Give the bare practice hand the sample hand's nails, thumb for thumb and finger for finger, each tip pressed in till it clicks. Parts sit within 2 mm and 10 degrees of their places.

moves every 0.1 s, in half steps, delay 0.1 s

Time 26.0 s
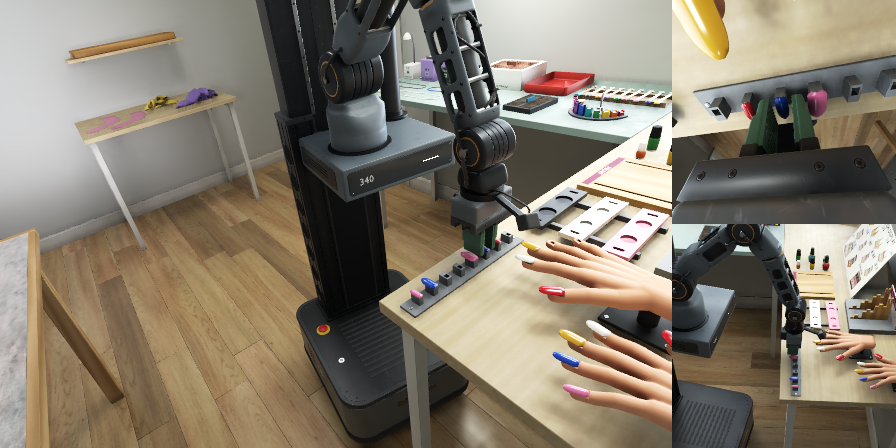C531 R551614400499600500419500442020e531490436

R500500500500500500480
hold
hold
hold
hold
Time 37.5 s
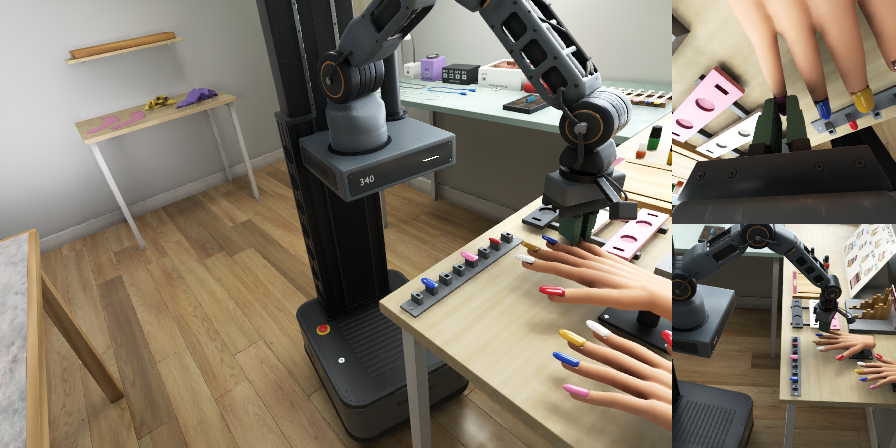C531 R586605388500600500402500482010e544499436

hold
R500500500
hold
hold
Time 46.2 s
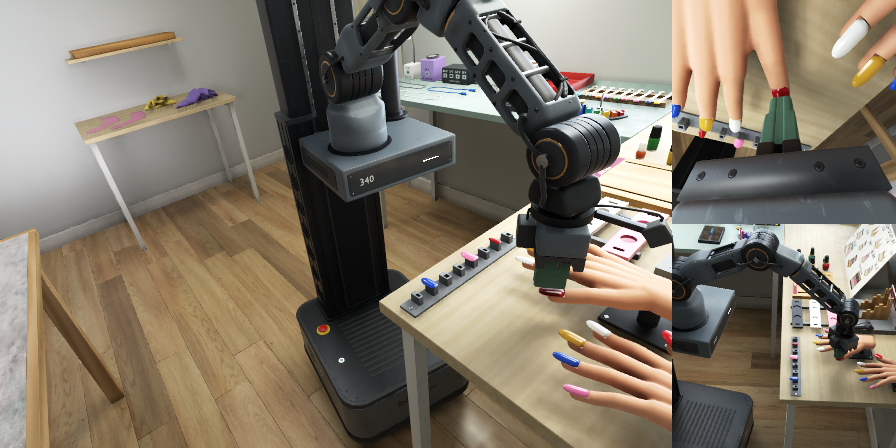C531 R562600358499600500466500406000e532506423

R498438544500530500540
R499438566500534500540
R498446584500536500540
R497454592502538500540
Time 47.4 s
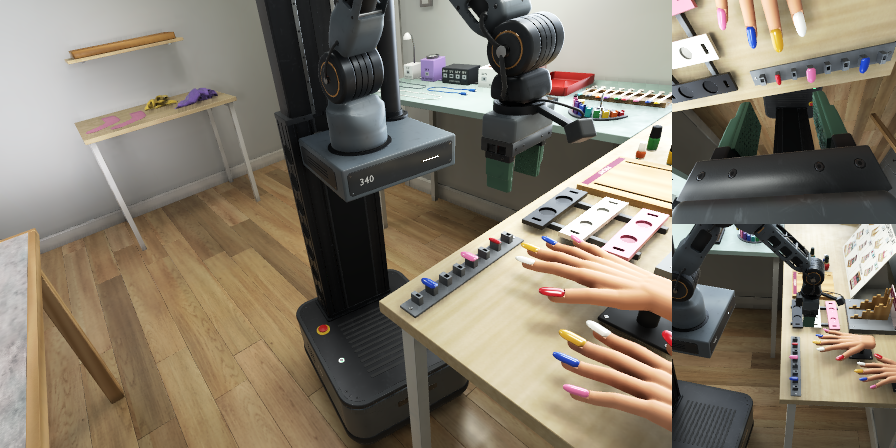C531 R560577393500600500418500443063e524477450

hold
R498500500
hold
hold
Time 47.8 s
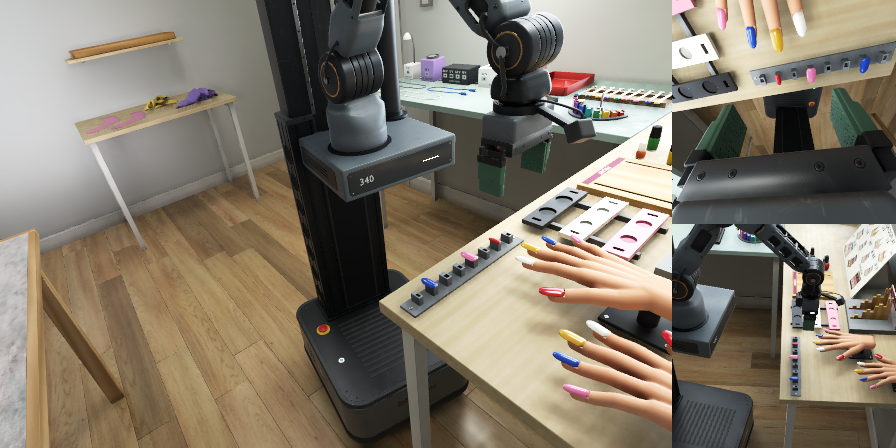C531 R560577393500600500418500443094e524477450

hold
hold
hold
hold
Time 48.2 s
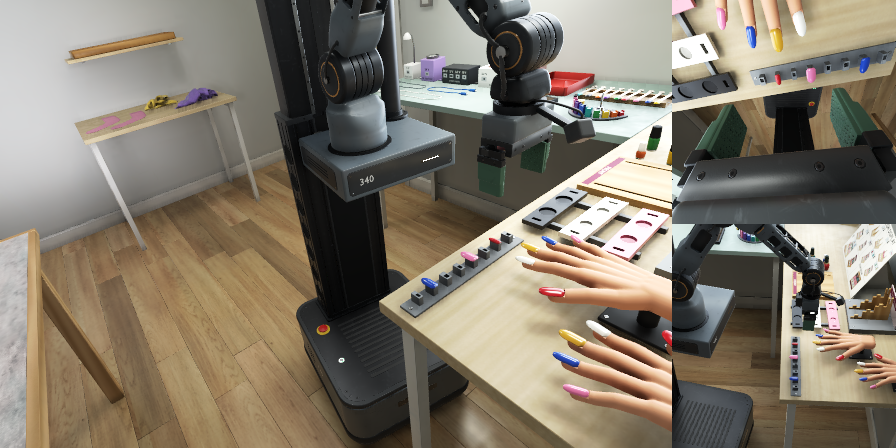C531 R560577393500600500418500443094e524477450

hold
hold
hold
hold
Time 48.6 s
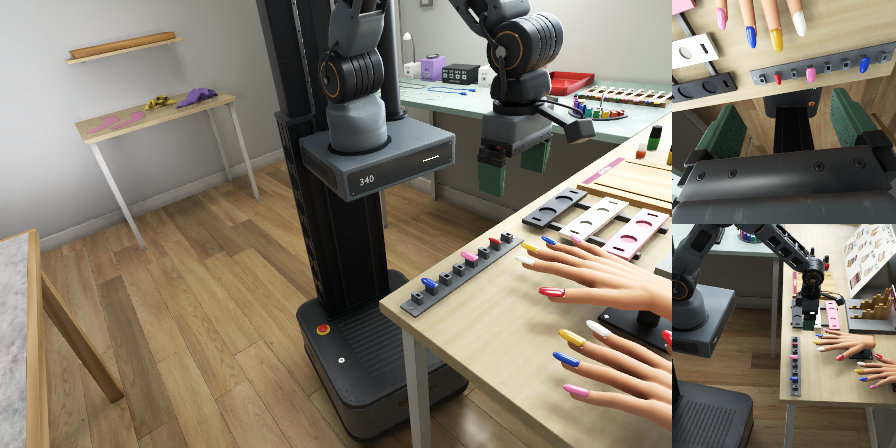C531 R560577393500600500418500443094e524477450

done
